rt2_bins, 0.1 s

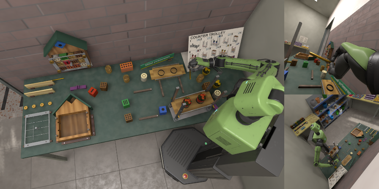R 392 -317 228, 47 61 -63, 65 25 72, 0, tips 18 37 106, 19 55 108, 7 43 70, -9 34 65. Base. Camera 235 401 1381, 24 -30 -92, -79 -61 -1

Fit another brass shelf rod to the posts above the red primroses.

0 118 124 131 126 122 140 255 128 128 128 128 128 128 128 128 128 128 128 128 128 128 128
